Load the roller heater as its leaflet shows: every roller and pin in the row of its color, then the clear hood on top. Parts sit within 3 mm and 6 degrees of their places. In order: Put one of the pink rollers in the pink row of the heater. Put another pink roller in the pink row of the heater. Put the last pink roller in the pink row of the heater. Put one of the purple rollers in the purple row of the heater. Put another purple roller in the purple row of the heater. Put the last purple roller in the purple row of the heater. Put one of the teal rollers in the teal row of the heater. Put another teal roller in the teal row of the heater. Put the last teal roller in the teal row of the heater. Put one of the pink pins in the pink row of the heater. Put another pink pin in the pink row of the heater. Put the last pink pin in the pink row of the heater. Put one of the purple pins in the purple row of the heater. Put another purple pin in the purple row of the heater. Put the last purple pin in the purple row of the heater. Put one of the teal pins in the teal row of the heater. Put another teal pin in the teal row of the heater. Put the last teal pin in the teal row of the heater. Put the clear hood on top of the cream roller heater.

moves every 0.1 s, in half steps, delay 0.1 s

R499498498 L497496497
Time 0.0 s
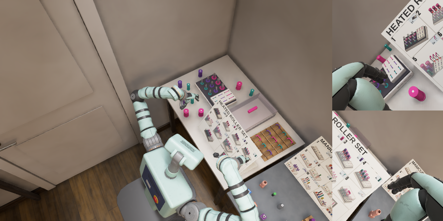C560 R565818350500600500588500548081t513490603i518589604m503589605e568803273 L512842457500600500412500452081t513510603i518411604m503410605e428832466

R497492497 L497490497
R495478494502500499500e489478494 L495478497502500499500e492474494
R492462494e481458487 L493462495e484450488
R492448494e480448489 L492448494e480430483
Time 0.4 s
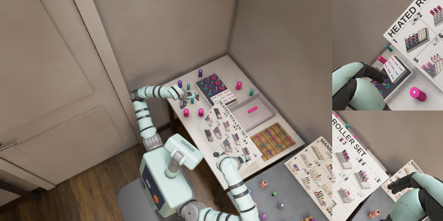C560 R564814350501600500588499548081t513490603i518589604m503589605e565798272 L512838457501600500412501452081t513510603i518411604m503410605e427827465

R495444494e482448494 L492444494e482422479
R500450497e485450495 L497450497e480424480
R502460499e486454493 L502460499e480426480
R502466499502500499500e489460494 L502464499e482430479
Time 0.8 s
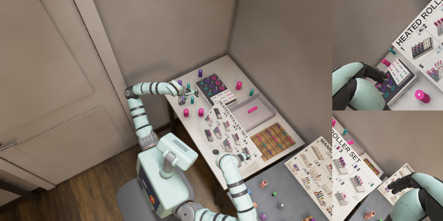C560 R564803349501600500588499548081t513490603i518589604m503589605e561786270 L511827456500600500412501452081t513510603i518411604m503410605e423810461

R499464498e490460495 L499462498e482430479
R499458498e489454496 L497456497e481420474
R499458498500500500500e489454496 L497456497e481412469
R500460497e489456496 L499460498e484412466
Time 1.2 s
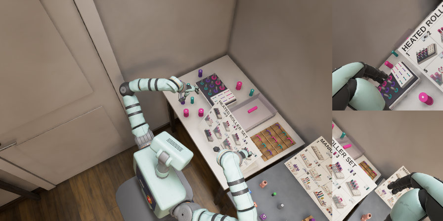C560 R564795349501600500588499548081t513490603i518589604m503589605e558776269 L511818456500600500412500452081t513510603i518411604m503410605e419793455

R503462497e489458496 L500462500e488416468
R504462499500500500500e490458498 L500462500e493416467
R503466500e492460499 L500466500e496416467
R503476500500500500500e495462497 L502474499e500422472
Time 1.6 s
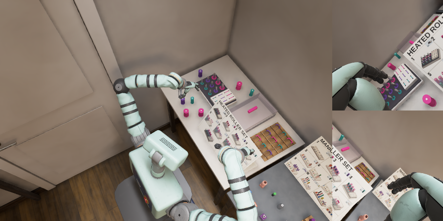C560 R565787350501600500588499548081t513490603i518589604m503589605e556767268 L512811457500600500412500452081t513510603i518411604m503410605e417774448

Re497478497 L502486499500500500500e504450481
Le505480490
R502500499 L500500500
hold
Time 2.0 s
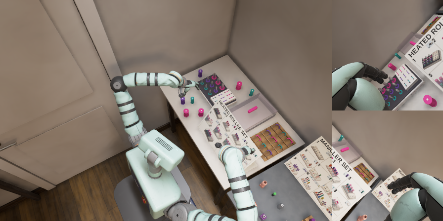C560 R565786350501600500588500548081t513490603i518589604m503589605e555764268 L512810457500600500412500452081t513510603i518411604m503410605e417767445

R499494498500500500500
hold
B500500502
B502499508
